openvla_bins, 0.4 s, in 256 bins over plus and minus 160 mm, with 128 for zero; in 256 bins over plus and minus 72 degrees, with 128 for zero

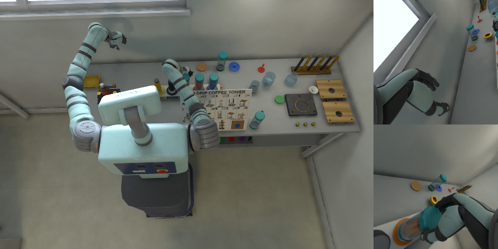R -12 -292 1471, 1 40 91, 84 -50 21, 54, tips 12 6 105, 18 73 105, 4 73 105. L -371 -448 1353, 1 40 92, -53 78 -33, 40, tips 13 -13 105, 18 -66 105, 4 -65 105. Base. Camera 1419, -1 -40 -92

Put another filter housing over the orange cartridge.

128 128 128 128 132 138 191 128 122 128 128 133 128 128 133 128 128 128 128 128 128 128 127 128 128 128 128 128 128 128 128 128 128 128 128
